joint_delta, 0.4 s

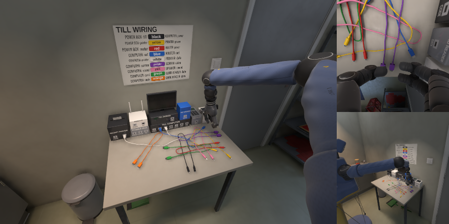R joints 109 51 -124 87 -79 4 129, 805 -562 893, -2 -20 -98, 100 -10 0, 24, tips 0 -24 159, 15 23 160, -15 23 160. Torso joints 663. Base. Head -17 32. Camera 142 -34 1500, 81 -24 -54, -29 -96 0

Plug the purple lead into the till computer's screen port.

R503512488458487514523500t500499500i500500500m500499501 B500500500
